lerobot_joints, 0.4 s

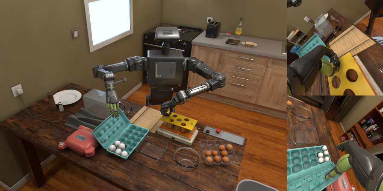R joints 79 70 -63 98 -98 70 -169, 523 -351 1056, 0 1 -100, 96 30 0, 96, tips 15 -12 123, 21 106 124, 4 106 125, -13 107 122, -28 104 102. L joints 92 28 -104 100 122 -54 -60, 377 1 921, -1 0 -100, 46 89 -1, 19, tips 14 -29 124, 24 -64 125, 6 -62 125, -10 -42 56, -22 -41 51. Torso joints 423. Base. Camera 1746 -164 1910, -86 0 -52, -1 100 1
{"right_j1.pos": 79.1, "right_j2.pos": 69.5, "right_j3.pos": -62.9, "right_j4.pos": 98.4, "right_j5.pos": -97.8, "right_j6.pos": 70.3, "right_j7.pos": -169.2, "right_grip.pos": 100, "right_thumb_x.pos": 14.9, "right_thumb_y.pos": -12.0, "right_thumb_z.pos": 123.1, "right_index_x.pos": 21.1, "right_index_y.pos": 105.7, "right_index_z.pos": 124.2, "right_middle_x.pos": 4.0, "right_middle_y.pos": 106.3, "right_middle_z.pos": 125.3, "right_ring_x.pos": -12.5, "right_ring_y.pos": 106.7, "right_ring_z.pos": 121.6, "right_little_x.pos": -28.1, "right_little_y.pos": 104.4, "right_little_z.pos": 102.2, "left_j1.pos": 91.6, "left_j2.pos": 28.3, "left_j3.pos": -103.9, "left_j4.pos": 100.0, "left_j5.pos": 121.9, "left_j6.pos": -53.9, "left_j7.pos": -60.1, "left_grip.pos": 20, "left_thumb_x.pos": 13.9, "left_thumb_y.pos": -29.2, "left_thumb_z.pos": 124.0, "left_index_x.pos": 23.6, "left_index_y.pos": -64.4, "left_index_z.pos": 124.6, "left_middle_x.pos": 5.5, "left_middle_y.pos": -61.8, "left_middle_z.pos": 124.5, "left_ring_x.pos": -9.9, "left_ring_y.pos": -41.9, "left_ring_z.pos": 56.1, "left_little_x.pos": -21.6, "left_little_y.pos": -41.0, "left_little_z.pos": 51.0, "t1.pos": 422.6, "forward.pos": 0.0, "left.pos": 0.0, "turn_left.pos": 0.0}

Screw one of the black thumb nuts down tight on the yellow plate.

{"right_j1.pos": 78.6, "right_j2.pos": 69.8, "right_j3.pos": -63.1, "right_j4.pos": 98.8, "right_j5.pos": -98.1, "right_j6.pos": 69.7, "right_j7.pos": -169.0, "right_grip.pos": 100, "right_thumb_x.pos": 14.9, "right_thumb_y.pos": -12.0, "right_thumb_z.pos": 123.1, "right_index_x.pos": 21.1, "right_index_y.pos": 105.6, "right_index_z.pos": 124.3, "right_middle_x.pos": 3.9, "right_middle_y.pos": 106.3, "right_middle_z.pos": 125.3, "right_ring_x.pos": -12.6, "right_ring_y.pos": 106.7, "right_ring_z.pos": 121.6, "right_little_x.pos": -28.2, "right_little_y.pos": 104.3, "right_little_z.pos": 102.2, "left_j1.pos": 87.3, "left_j2.pos": 13.8, "left_j3.pos": -98.9, "left_j4.pos": 81.5, "left_j5.pos": 125.9, "left_j6.pos": -86.6, "left_j7.pos": -101.3, "left_grip.pos": 4, "left_thumb_x.pos": 16.0, "left_thumb_y.pos": -44.3, "left_thumb_z.pos": 119.1, "left_index_x.pos": 22.5, "left_index_y.pos": -56.9, "left_index_z.pos": 122.8, "left_middle_x.pos": 5.5, "left_middle_y.pos": -55.6, "left_middle_z.pos": 121.8, "left_ring_x.pos": -10.4, "left_ring_y.pos": -41.2, "left_ring_z.pos": 56.4, "left_little_x.pos": -21.1, "left_little_y.pos": -41.0, "left_little_z.pos": 50.9, "t1.pos": 427.4, "forward.pos": 0.0, "left.pos": 0.0, "turn_left.pos": 0.0}
